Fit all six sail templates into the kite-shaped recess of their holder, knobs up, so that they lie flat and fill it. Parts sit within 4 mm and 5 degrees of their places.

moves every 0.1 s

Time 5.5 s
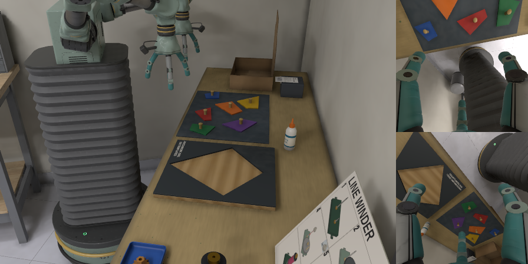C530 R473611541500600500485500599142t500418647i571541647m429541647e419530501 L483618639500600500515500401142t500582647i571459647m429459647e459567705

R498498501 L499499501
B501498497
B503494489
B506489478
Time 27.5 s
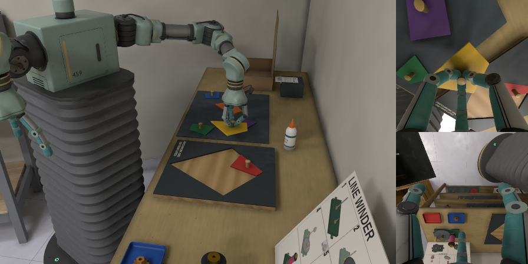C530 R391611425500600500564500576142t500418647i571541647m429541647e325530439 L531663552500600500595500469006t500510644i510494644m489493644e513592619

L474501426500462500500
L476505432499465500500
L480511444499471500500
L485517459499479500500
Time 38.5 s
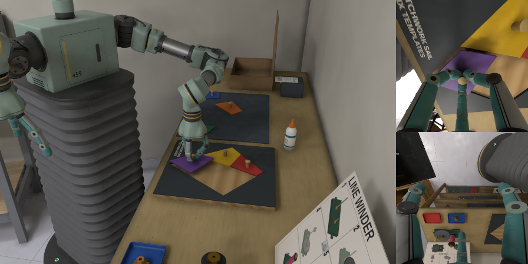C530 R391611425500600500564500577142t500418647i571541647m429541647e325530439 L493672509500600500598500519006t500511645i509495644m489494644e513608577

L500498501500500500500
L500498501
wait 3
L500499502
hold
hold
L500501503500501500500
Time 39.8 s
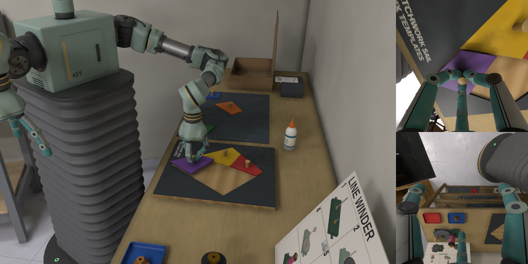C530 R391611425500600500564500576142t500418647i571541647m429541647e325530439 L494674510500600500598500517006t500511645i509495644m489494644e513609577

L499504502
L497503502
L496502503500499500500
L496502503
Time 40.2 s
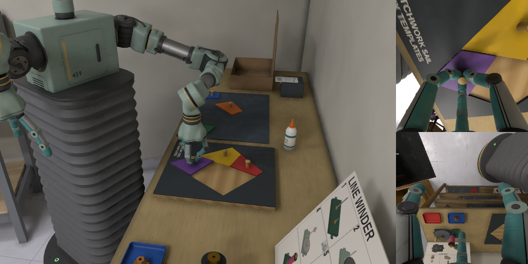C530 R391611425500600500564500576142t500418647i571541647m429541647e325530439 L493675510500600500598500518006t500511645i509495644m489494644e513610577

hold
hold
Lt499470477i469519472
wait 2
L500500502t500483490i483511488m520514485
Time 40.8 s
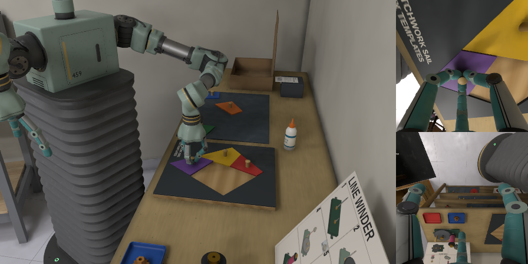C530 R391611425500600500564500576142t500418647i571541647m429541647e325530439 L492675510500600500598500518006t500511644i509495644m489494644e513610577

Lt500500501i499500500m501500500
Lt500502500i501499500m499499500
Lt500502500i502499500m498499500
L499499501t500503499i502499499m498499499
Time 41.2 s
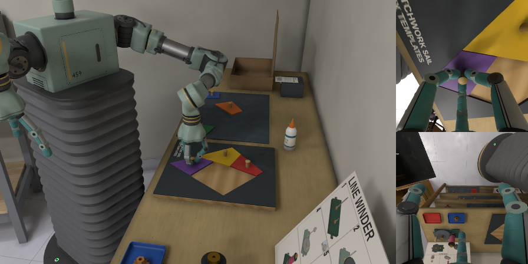C530 R391611425500600500564500576142t500418647i571541647m429541647e325530439 L492676510500600500598500518013t500515645i511494644m486492645e513611577

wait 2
L500498501i503499500m499500500
Lt500502501i504498502m498499502
Lt500503501i504497502m498498502
L500493501t500510502i510494502m492495502
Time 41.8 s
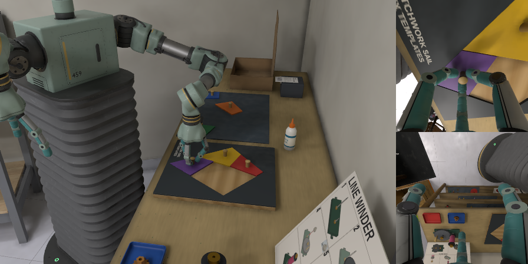C530 R391611425500600500564500576142t500418647i571541647m429541647e325530439 L492676510500600500598500518019t500518645i515492645m484491646e513611577

L500484501t500509501m493495501
L501474505500501500500
L504469512500503500500t500503500m497498500
L509471525500506500500
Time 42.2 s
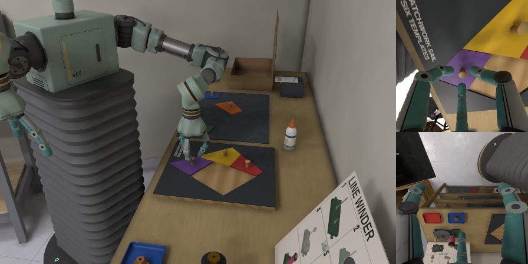C530 R391611425500600500564500576142t500418647i571541647m429541647e325530439 L493669511500600500599500517037t500527646i523487646m477487647e514606578

L514478541500509500500
L519487557500512500500
L523494569500514500500
L526497575500516500500
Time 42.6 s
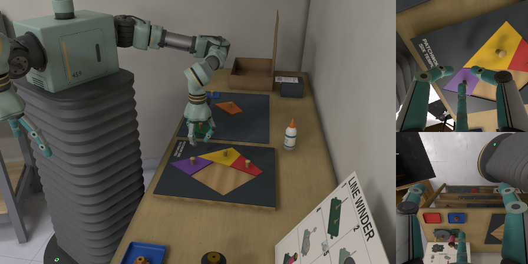C530 R391611425500600500564500576142t500418647i571541647m429541647e325530439 L499663528501600500600499504038t500527647i523487646m477486647e516600596

L527499578500517501500
L528499579500518501500
L527499580500518500500
L527499579500518500500
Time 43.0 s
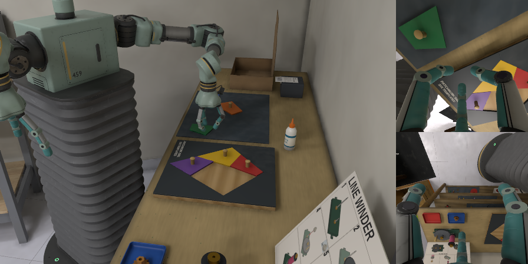C530 R391611425500600500564500576142t500418647i571541647m429541647e325530439 L509663555500600499599500483038t500527647i523487646m477486647e511594625

L527499579501517500500
L528499579501517500500
L528499579500517500500
L527499579500518500500
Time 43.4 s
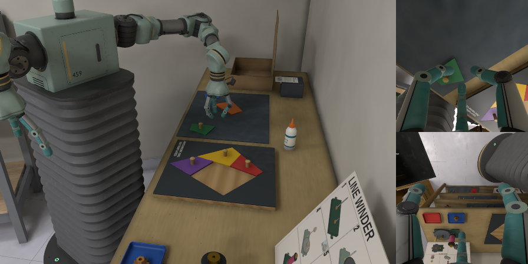C530 R391611425500600500564500576142t500418647i571541647m429541647e325530439 L519663582500600500593500464038t500527647i523487646m477486647e499587647

L527498579500518499500
L527500578500518499500
L527503578500518499500
L526508574501517500500
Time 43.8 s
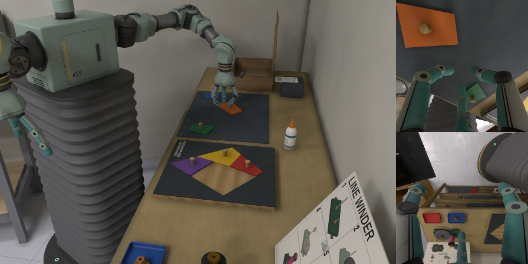C530 R391611425500600500564500576142t500418647i571541647m429541647e325530439 L528664609500600499584500445038t500527647i523487646m477486647e486581660

Re501500499 L523513569501516500500e484496512
L519514557501513500500
L514512542500509499500
L508508526500506499500
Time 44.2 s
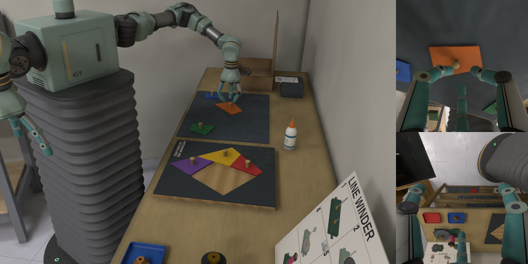C530 R391611425500600500564500576142t500418647i571541647m429541647e325530439 L536669629499600500574500432038t500527647i523487646m477486647e482580664

L503504513
hold
hold
hold
hold
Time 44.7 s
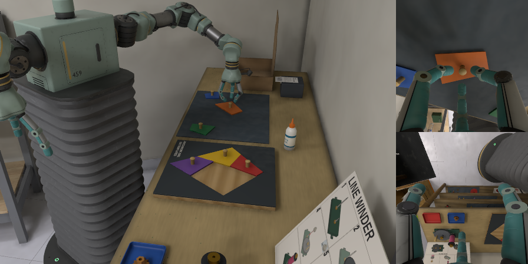C530 R391611425500600500564500576142t500418647i571541647m429541647e325530439 L537670632500600500572500430038t500527647i523487646m477486647e482580664

hold
L499498499
L498498499
hold
hold
L499499500
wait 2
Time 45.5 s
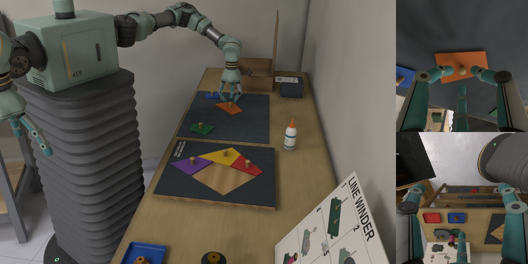C530 R391611425500600500564500576142t500418647i571541647m429541647e325530439 L537670632500600500572500431038t500527647i523487646m477486647e482580664

L499507500t500492500i493504500m507504500
L499514500t500488500i490506500m510506500
L498519500t500488500i490506500m510506500
L498517499t500497499i496502498m505503498
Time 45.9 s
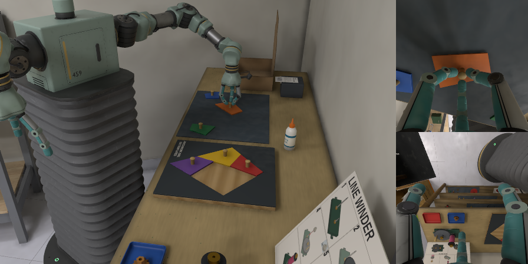C530 R391611425500600500564500576142t500418647i571541647m429541647e325530439 L537675632500600500572500431017t500516647i515492647m486492647e483581663

L498511500t500486493i482510490m518511489
L499504500t500475485i470517477m531518476
Lt500468478i464521466m536521466
Li467520469m533519469
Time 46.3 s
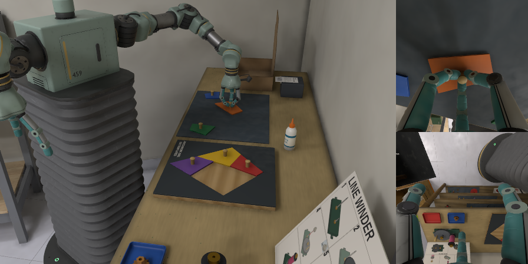C530 R391611425500600500564500576142t500418647i571541647m429541647e325530439 L537677632500600500572500430007t500512644i510494643m491495643e484582662

hold
hold
L499487500
L499476499
L498466493500497500500
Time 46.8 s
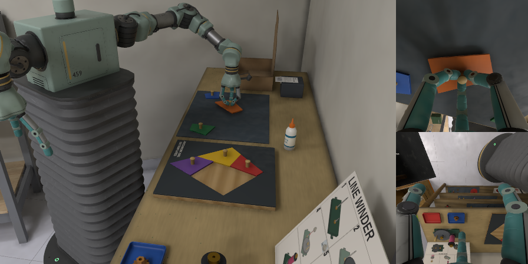C530 R391611425500600500564500576142t500418647i571541647m429541647e325530439 L537674632500600500572500431006t500512644i510494643m491494643e483581663

L495464484500493500500
L492470467500486500500
L490479452500480500500
L487489438500474500500
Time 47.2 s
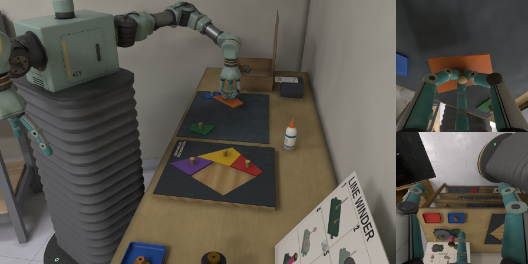C530 R391611426500600500564500576142t500418647i571541647m429541647e325530439 L535664623500600500581500441006t500512644i510494643m491494643e483580663

L485495429500471500500
L484498424500468500500
L483499422500467500500
L483498421500466500500e539515458
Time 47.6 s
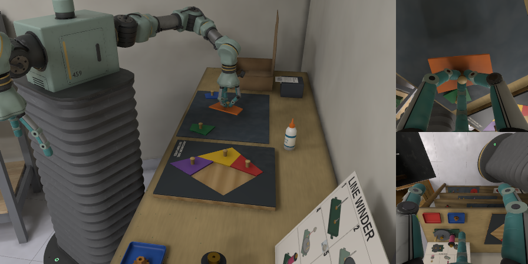C530 R391611425500600500564500576142t500418647i571541647m429541647e325530439 L530664598500600500596500473006t500512644i510494643m491494643e493584654

L483498421500466500500
L484498421500467500500
L483498422499467500500
L483499422499467500500
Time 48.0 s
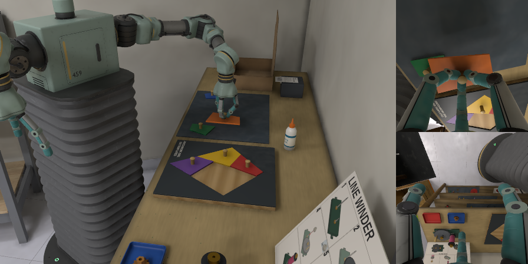C530 R391611425500600500564500576142t500418647i571541647m429541647e325530439 L525663570500600500599500512006t500512644i510494643m491494643e506590637

L483499422499466500500
L483499422500466500500i468521469m532520470
L483498421500466500500
L483498421500466500500
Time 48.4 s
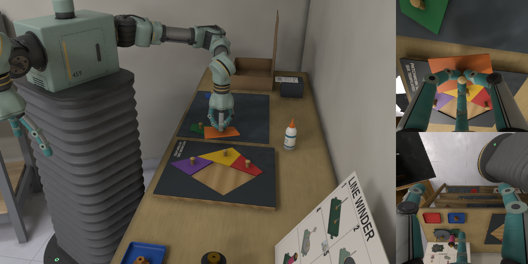C530 R391611425500600500564500576142t500418647i571541647m429541647e325530439 L519663543500600500587500550006t500512644i510494643m491495643e514596613

L483498422499467500500
L484499423499467500500
L484499424499468499500
L485503429500470500500
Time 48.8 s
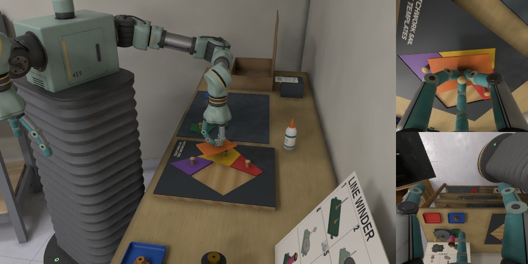C530 R391611425500600500564500576142t500418647i571541647m429541647e325530439 L514664516500600500561500579006t500512644i510494643m491495643e516602587

L486507437500473499500
L489515453500479500500
L492519468499485499500
L496519484
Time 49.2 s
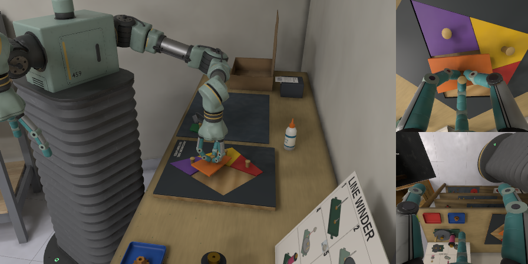C530 R391611425500600500564500576142t500418647i571541647m429541647e325530439 L509668498500600501537499593006t500512644i510494643m491495643e512607568

L499514494
L500508500499499500500
L500503501
hold
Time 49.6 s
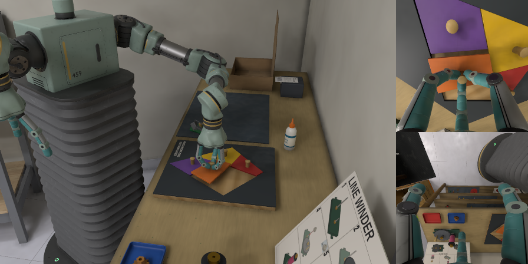C530 R391611425500600500564500577142t500418647i571541647m429541647e325530439 L509672496500600500534500594006t500512644i510494643m491495643e511610566

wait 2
Lt500470478i468521470m531520471
hold
L500499503
hold
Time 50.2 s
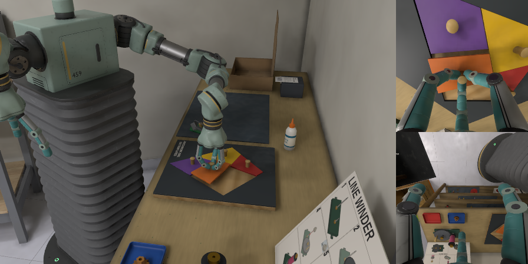C530 R391611425500600500564500576142t500418647i571541647m429541647e325530439 L509672496500600500534500594006t500512644i510494643m491495643e511610567

L500499503
hold
hold
L500502502
L500505502
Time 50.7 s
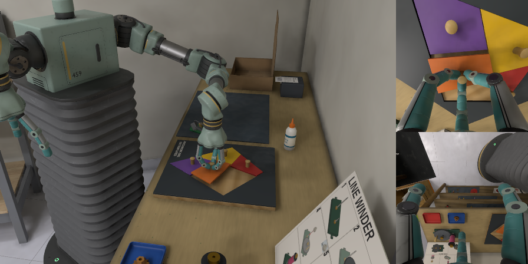C530 R391611425500600500564500576142t500418647i571541647m429541647e325530439 L509673496500600500534500594006t500512644i510494643m491495643e511610567

L500506502
L500506502
L498504503
L496502504500499500500
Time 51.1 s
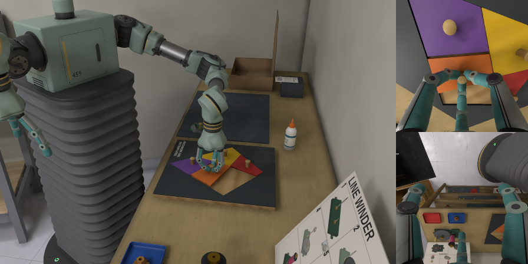C530 R391611425500600500564500576142t500418647i571541647m429541647e325530439 L509675497500600500534500594006t500512644i510494643m491495643e510612567

L496501503
hold
L499500502i469522470
hold
hold
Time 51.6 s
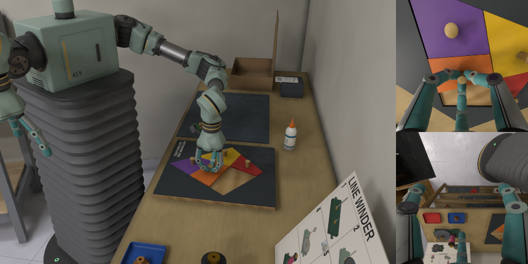C530 R391611425500600500564500576142t500418647i571541647m429541647e325530439 L508676497500600500533500594006t500512644i510494643m491495643e510612568

hold
L499500502t500476484i475517479m525516480
Lt500491496i491507495m509506495
Lt500501500i501500500m499500500
Lt500502500i502499500m499499500
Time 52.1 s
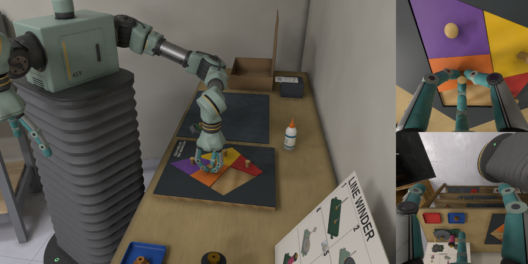C530 R391611425500600500564500576142t500418647i571541647m429541647e325530439 L508676497500600500533500594010t500514645i511493644m489494644e510612568

Lt500502499m499499499
L500499501
Lt500501500i501500500m500500499
L500498501
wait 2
L500488501t500508501i508496501m491495501
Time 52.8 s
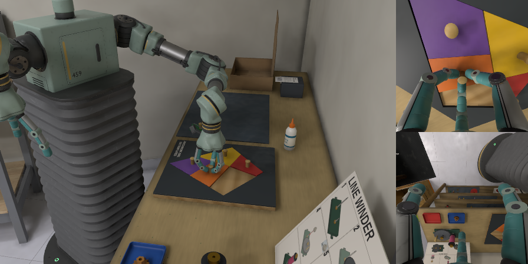C530 R391611425500600500564500576142t500418647i571541647m429541647e325530439 L508676497500600500533500594014t500516645i513493644m488493644e510612568

L500478503t500510501i509495501m488493502
L500469509500502500500t500509501i509495502m489494502
L501468519500505500500t500505501m494497502
L501474536500509500500i503498501m498499501
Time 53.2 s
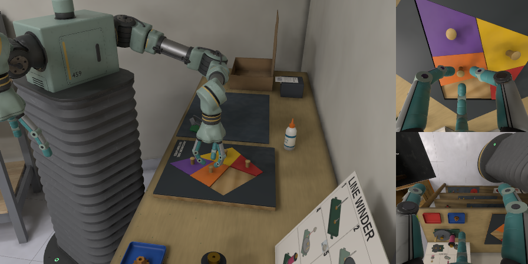C530 R391611425500600500564500576142t500418647i571541647m429541647e325530439 L508668499500600500535500594035t500526646i522488646m477486646e512607570

L502482552500513500500
L503491567500516500500
L503496576500518500500t500501500
L503498582501520501500i501499500e501486577
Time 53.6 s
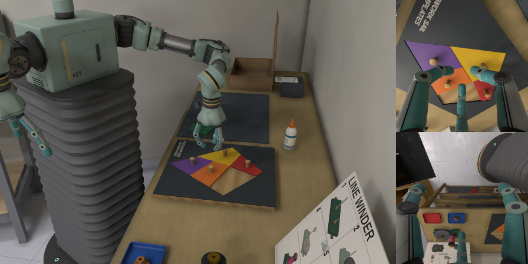C530 R391611425500600500564500577142t500418647i571541647m429541647e325530439 L510663519501600499551500586038t500527646i523487646m476486646e516603590

L503499584501521501500e495483579
L503499584501521501500
L503499584500521500500
L503499584500520500500
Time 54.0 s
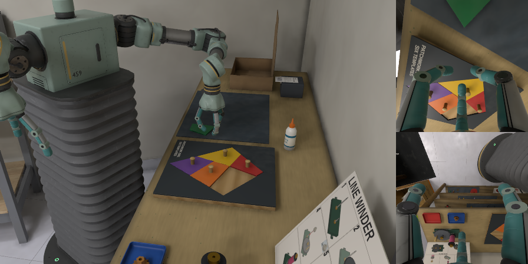C530 R391611425500600500564500576142t500418647i571541647m429541647e325530439 L511663548500600500571500571039t500527646i524486646m476486646e513597618

L503499585500520500500
L503499585501521501500
L503499584501521501500
L503498584500521500500
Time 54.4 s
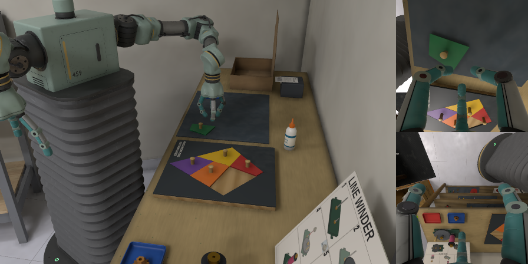C530 R391611425500600500564500576142t500418647i571541647m429541647e325530439 L513663577500600500586500551039t500528646i524486646m476486646e500589645

L503498584500521500500
L503498584500521500500
L503499583500521500500e449472542
L503499583500521500500
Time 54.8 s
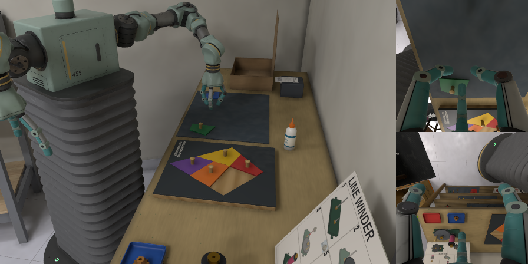C530 R391611425500600500564500576142t500418647i571541647m429541647e325530439 L514663606500600500596501529039t500528646i524486646m476486646e483578663

L503498583500521500500
L503498584501521499500
L503499584501521499500
L503502584500521499500e468484513
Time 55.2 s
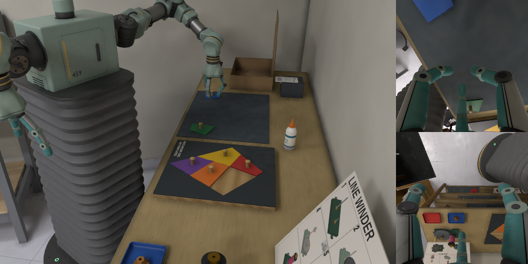C530 R391611425500600500564500576142t500418647i571541647m429541647e325530439 L516663634500600500600500504039t500528646i524486646m476486646e467570672

L503505582500520500500e475493510
L502510576500519500500
L502514568501517500500
L501514552501514499500
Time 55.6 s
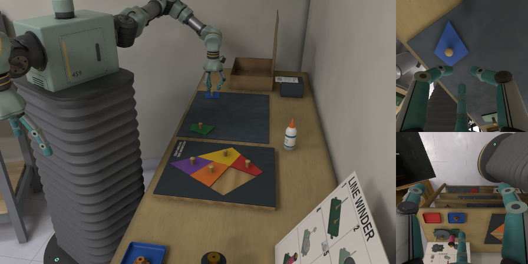C530 R391611425500600500564500576142t500418647i571541647m429541647e325530439 L517667661500600499598500482039t500528646i524486646m476486646e461568675

L501511536501510499500
L500506520
hold
L499499502500501500500
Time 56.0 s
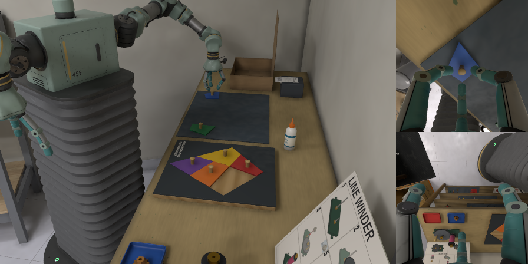C530 R391611425500600500564500576142t500418647i571541647m429541647e325530439 L518670670500600500596500474039t500528646i524486646m476486646e461570675

hold
hold
hold
L498507500t500492500i494504500m506504500
L497515499t500489500i491506500m510506500
